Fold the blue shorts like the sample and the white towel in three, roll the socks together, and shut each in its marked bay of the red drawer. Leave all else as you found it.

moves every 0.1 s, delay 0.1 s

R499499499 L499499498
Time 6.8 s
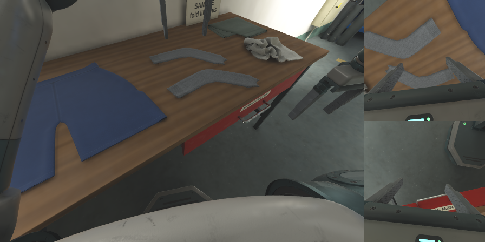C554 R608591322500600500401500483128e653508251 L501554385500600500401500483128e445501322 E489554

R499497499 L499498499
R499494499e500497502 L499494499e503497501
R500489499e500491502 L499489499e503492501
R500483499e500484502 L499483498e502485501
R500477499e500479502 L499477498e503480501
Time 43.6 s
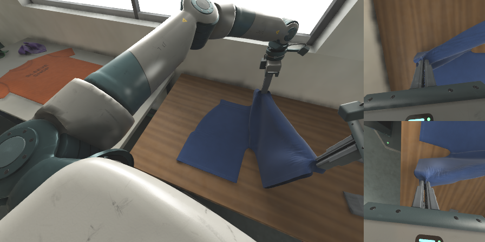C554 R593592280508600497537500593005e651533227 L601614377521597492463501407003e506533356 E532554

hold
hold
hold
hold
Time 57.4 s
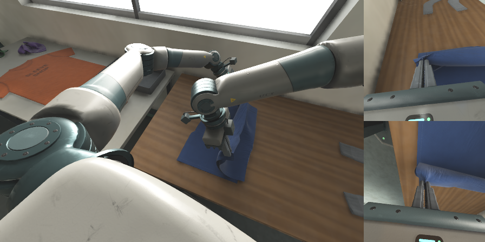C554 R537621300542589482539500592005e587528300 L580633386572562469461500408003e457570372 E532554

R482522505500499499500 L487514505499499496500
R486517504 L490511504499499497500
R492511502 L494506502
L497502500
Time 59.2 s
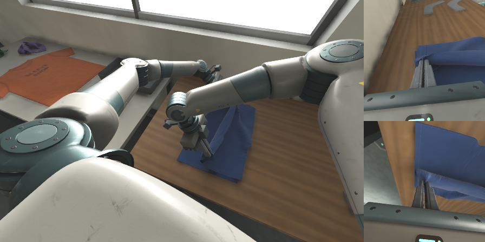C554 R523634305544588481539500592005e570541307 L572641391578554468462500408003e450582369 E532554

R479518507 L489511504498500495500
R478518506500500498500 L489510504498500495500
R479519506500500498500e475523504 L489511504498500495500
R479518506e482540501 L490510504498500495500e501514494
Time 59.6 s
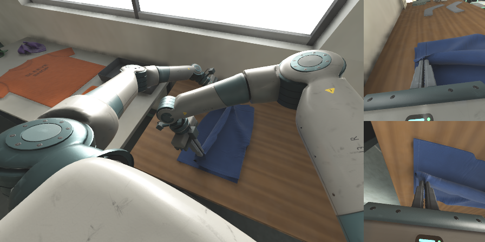C554 R515641308547586481539500592005e561546309 L568646393581548466461500408003e448587367 E532554

R482516505500500499500e490550499 L491509503499500495500
R486512504500500499500e495550497 L494506502499500496500
Re497534497 L497504500
R496503500
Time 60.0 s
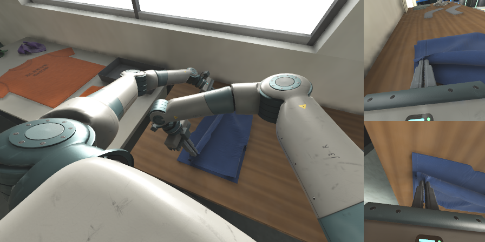C554 R511646310548586480539500592005e558561308 L566648394583544465461500408003e448591366 E532554

hold
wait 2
R500499498
hold
hold
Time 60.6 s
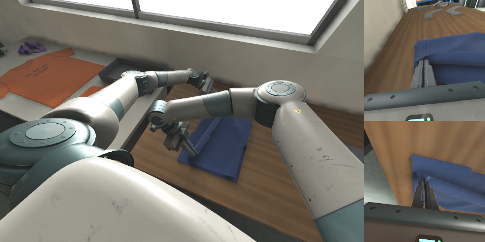C554 R511646310548586481539499592005e558563308 L566649394583544465461500408003e448591366 E532554

hold
R499499499499500500531 L499498499500500500533
R498500499e499508499 L498499500
R497500500e498510499 L497499500
R497500500e501512498 L496499500
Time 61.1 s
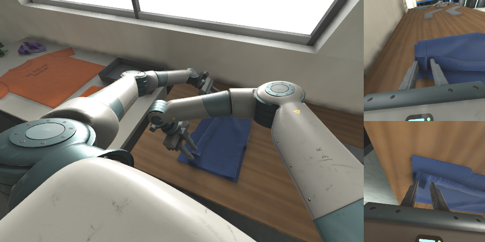C554 R510646310548586480539500592036e558564308 L566648394583544465461500408036e448591366 E532554

R497499500e500512498 L496499500500499500500
R497499500e499511498
L498499499
hold
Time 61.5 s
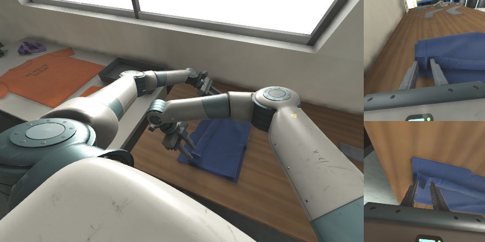C554 R509646311548586480539500592036e558568307 L565648394583544466462500408036e446591366 E532554

hold
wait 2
R496496500501499502500 L495497500501500502500
R492492502501499504500 L489495503501500503500
R488485504503499506500e501483503 L482490505502500506500
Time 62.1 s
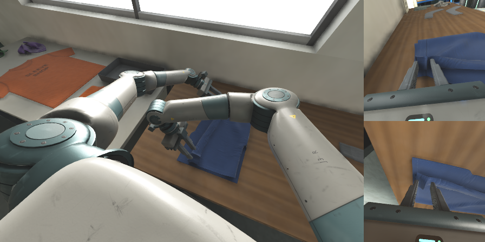C554 R509646311547586480538500592036e558567307 L564648395583545466462500408036e445590366 E532554

R486479505503500508500e503472504 L479486506503500507500
R487475505504500510500 L479480506504500510500
R489473503505500511500 L481478505505501512500
R492473502505500512500 L485474503506501515500
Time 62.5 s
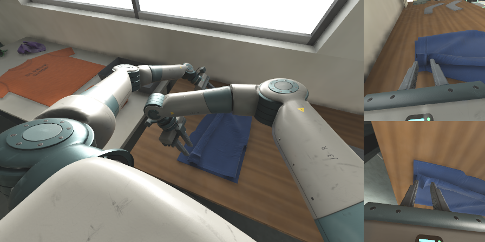C554 R504639313539591484538500593036e560558308 L557644397579553468462500407036e439581369 E532554

R494473501505500512500 L488473501507501517500
R496473501504500512500 L489471501507500517500
R496475500504500511500 L491470500507500516500
R497479500503500509500 L493474500505500513500
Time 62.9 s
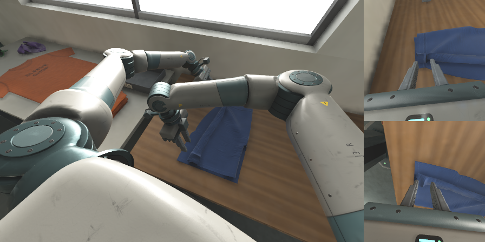C554 R502629314525596490538500593036e568554308 L552634398566570473462500408036e438566372 E532554

R498483500503500506500 L495479499504500510500
L497487499
R500495499 L499493499501500503500
L499497499
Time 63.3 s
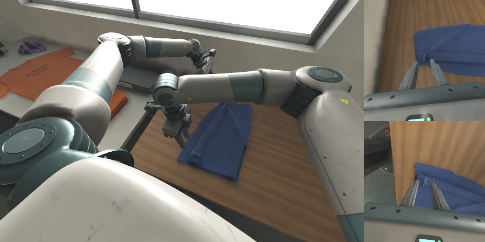C554 R501625314519598492538500593036e571552307 L551629399560576475462500408036e438559374 E532554

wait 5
L501499498
hold
R501499498
hold
hold
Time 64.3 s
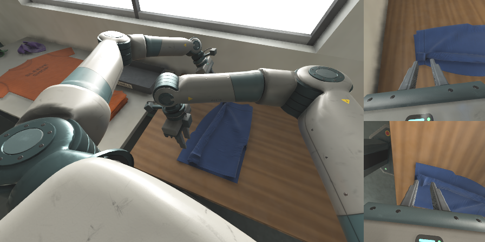C554 R501625314520598492538500593036e572552307 L551629398559577475462500408036e439559373 E532554

hold
R504501499500501501540 L503500494501501502540
R509503499500501502540 L505501489502501504540e511491502
R517506499501502503540 L509503481504502507540
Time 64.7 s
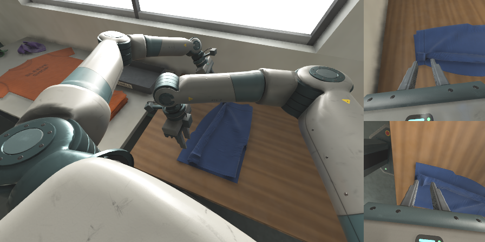C554 R502625314519598492538500592062e573553307 L552629398559577475461500408069e440558374 E532554

R523508499502502503525 L511504475505502510524
R525510499502503503500 L512506470506502512500
R526511499502503504500 L512506469506502513500
R526512499502503504500 L512507469507503513500
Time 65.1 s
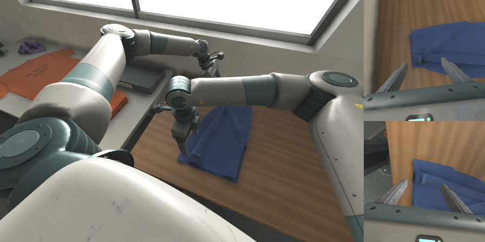C554 R510629314515599494541500591100e583555304 L555632389548585479459501409101e446551374 E532554

R526512499502503504500 L512508470507503513500
R525513499502503504500 L512509471508503514500
R525514499502504505500 L511509472508503516500
R523515499502504505500 L509510474508504517500
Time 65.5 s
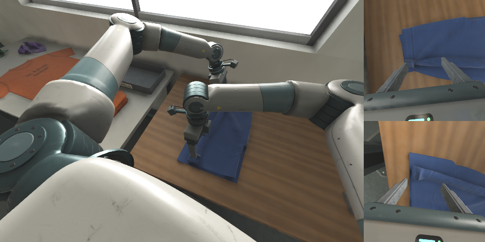C554 R517633314511599495544500590100e594559299 L559634381535592485456502410101e457545374 E532554

R522516499503504505500 L508511476509504517500
R520518499502503505500 L507514478508504516500
R519521498502503504500 L507518480507503514500
R518524498502503504500 L507522481506502512500
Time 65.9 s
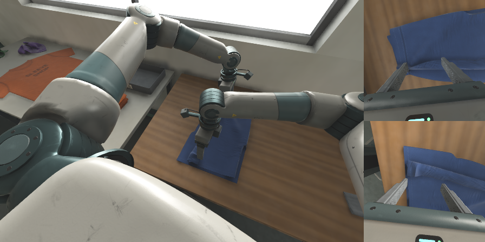C554 R524639314504600498547500588100e603564293 L561639373517598493452502412101e472541371 E532554

R516526497502503503500 L507525484505502511500
R512528498502502503500 L505528487504502510500e539511489
R508529498501502502500 L503529491504502509500
R503526499 L500526495
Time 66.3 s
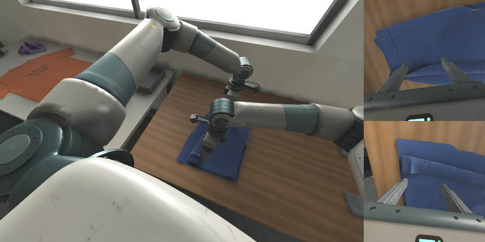C554 R529650314500600500550500586100e609571288 L563649368503600499450500414101e485544368 E532554

R500521499 L498521498502501504500
R498512500 L497512500
L498506499
L499501499
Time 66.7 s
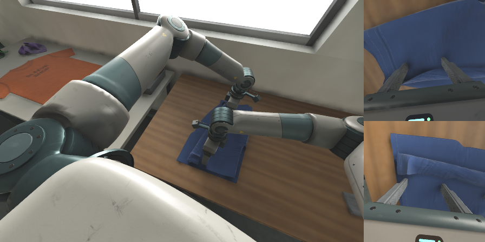C554 R529655314500600499551501586100e608574288 L563655368499600500449500414101e488547367 E532554

hold
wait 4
L499499500
hold
hold
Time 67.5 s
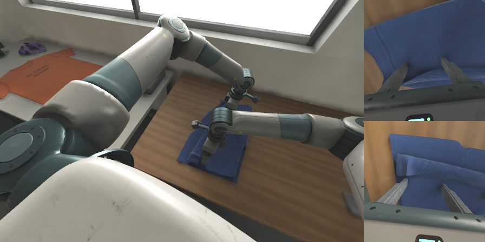C554 R529655314500600500551500586100e608574288 L562655368499600500449500414101e488547367 E532554

hold
R497498501 L497498500500500499500
R493497503 L494497502
R488497506501500500500 L489496505
R483498508 L485497508
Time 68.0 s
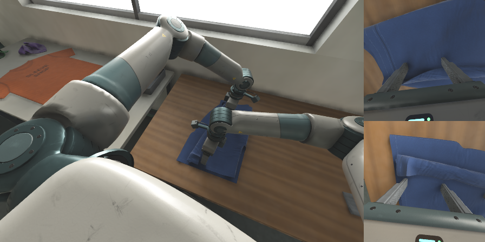C554 R528655315500600500551500586100e607574289 L561655369500600500449500414101e486546368 E532554

R481499510 L482498510
R480499511 L481499510
R480499511 L481499510
R480499511 L482499510500499500500
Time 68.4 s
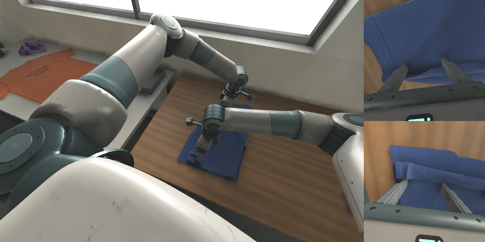C554 R521655319500600500551500586100e601575292 L555655372500600500449500414101e480546370 E532554

R480499510 L482499510
R481499510 L482499510
R481499510 L482499509500500500500
R481499510 L482499509
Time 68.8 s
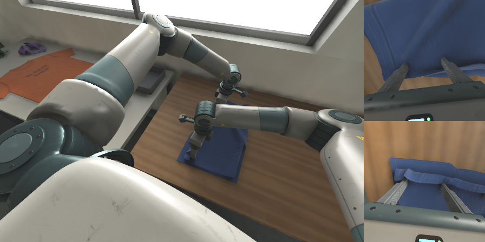C554 R516655322500600500551500586100e594575296 L550655376500600500450500414100e474546371 E532554

R480499510 L483499509
R480499510 L483499509
R480499510 L484498508e488498502
R481499509 L484498508
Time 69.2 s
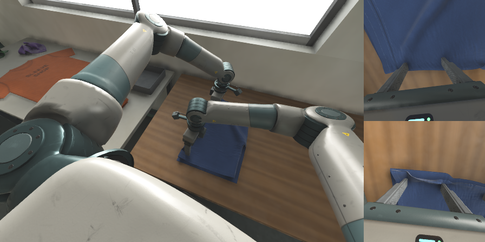C554 R509655326500600500551500586100e587576299 L544655379501600500449500414101e469545372 E532554

R481498509 L484498508
R481497510 L484497509
R482496510 L483496509
R483495509 L483494509
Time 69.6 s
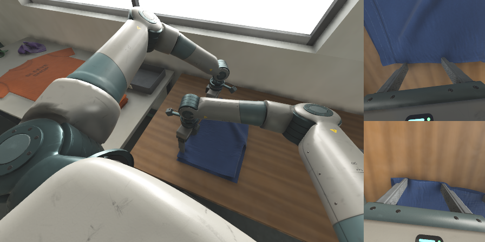C554 R502654330500600500551500586100e581575301 L538654383501600500449500414101e465544373 E532554

R487490507 L484490508
R490486505 L486485507
R494481503 L490481505
R496479502 L492479503
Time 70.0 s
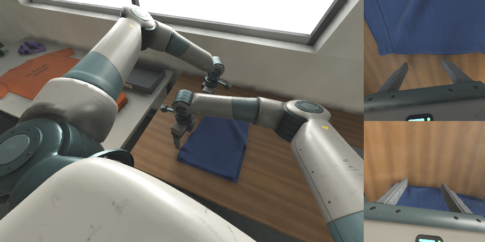C554 R499651332500600500551500586100e577573303 L534651386501600500449500414101e459541374 E532554

R497478501 L494478503
R498478500 L494478502
R499481499 L496481501
R499484500 L497484500
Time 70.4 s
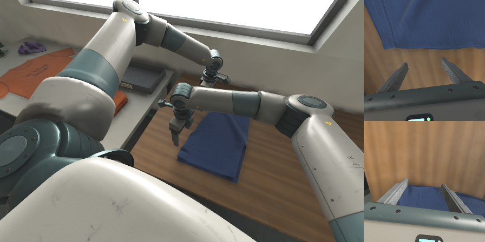C554 R498644333500600500551500586100e577569304 L532644387501600500449500414101e456537374 E532554

R499490499
hold
L500498499
hold
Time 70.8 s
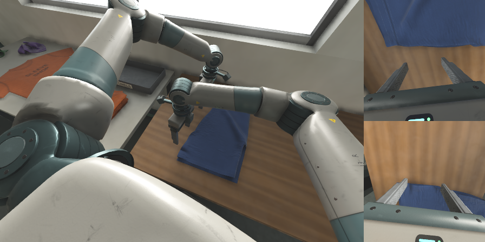C554 R497641333500600500551500586100e577568304 L531641387500600500449500414101e455536374 E532554

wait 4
L501498498
hold
hold
R508497496500500501466 L500497498500500500466
R517495492 L499495498
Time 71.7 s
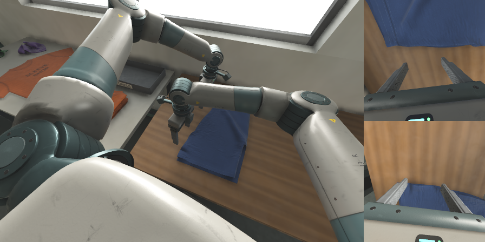C554 R498641333500600500551500586089e577568304 L531641387500600500449500414096e455536373 E532554

R530492488500499500500 L498492497500499500500e500493499
R540490484 L498489496e500492499
R545489482500498500500 L497488494e498492499
R548488481 L496488493500498501500
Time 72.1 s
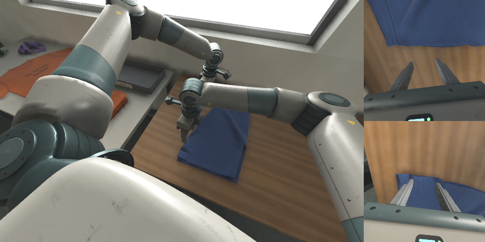C554 R509638329500600501550500587066e589566300 L531638386501600500450500413067e455533373 E532554

R548489482 L496489492
R549489482499498500500 L496489492500498500500
R549490483 L496490490
R549491483499498499500 L495491488500498500500
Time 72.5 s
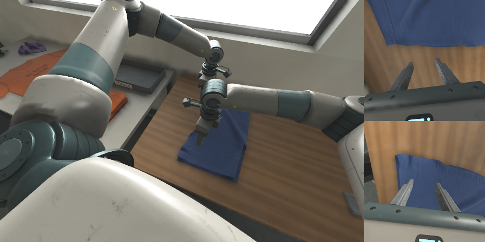C554 R527634322499600500548500588066e605563293 L529634384500600500452500412067e452531373 E532554

R549492483500498499500 L495491487
R550493484500498499500 L494492484500498500500
R550495486500498500500 L493494481500498500500
R550496489500497500500 L492496477500497500500
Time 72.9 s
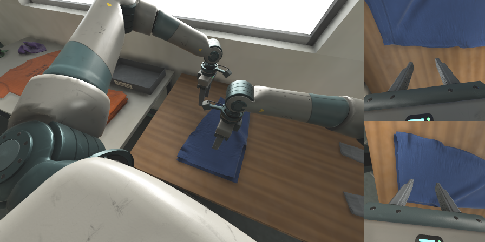C554 R543632318499600500546500589066e618561283 L527632379500600500454500411067e450529373 E532554

R550499494500497501500 L491499472499497499500
R550502500501496502500 L492501467499496498500
R549506508501497503500 L492505461499496497500
R546509516501497503500 L493509457499497497500e495501500
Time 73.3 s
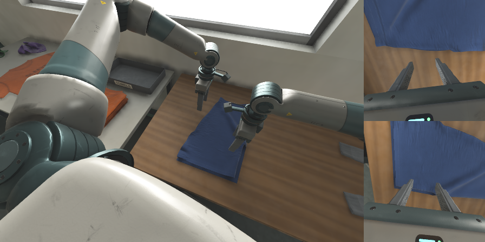C554 R558633318497600501542500591066e630561271 L524633370502600499457501410067e446528373 E532554

R542512522501497503500e516505479 L493512453498497497500
R536514526501497502500e509506487 L493514453498497498500
R526514525502497502500e504504494 L494514459498497498500
R517512521e500505499 L495512467
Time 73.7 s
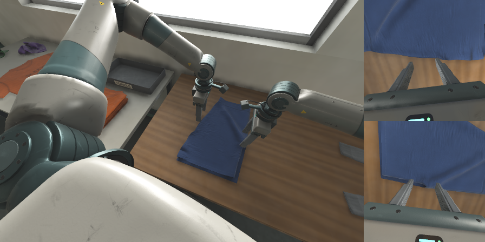C554 R570638326494600502539501592066e635562265 L522637355505600498461500408067e445529373 E532554

R509507513e499503501 L497507480
Re498502502 L498502489
hold
hold
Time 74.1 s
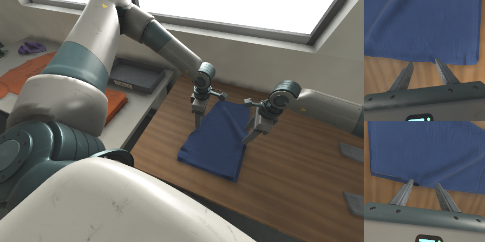C554 R573639329493600503538500592066e634563265 L521639350506600497461500408067e446530373 E532554

hold
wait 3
L499500500
hold
hold
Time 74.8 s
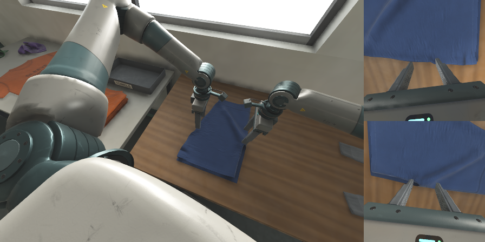C554 R573639329493600503539500592066e634563265 L521639351506600497461500408067e446530373 E532554

hold
R499508500 L501508498
R499518500 L502517498
R498526500499500499500 L503525497e507526504
R499528500 L504528498e505533504
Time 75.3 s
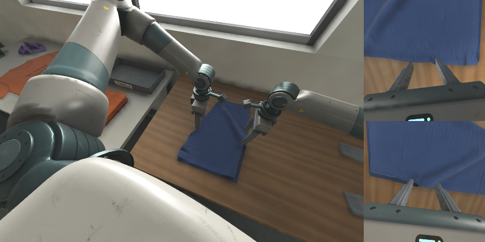C554 R573643329494600503538500592066e634566266 L521643350506600497461500408067e447534374 E532554

R498527500 L504528497e507533503
R499526499500500499500 L503526497501499500500
R499518498 L502518498
R500509499
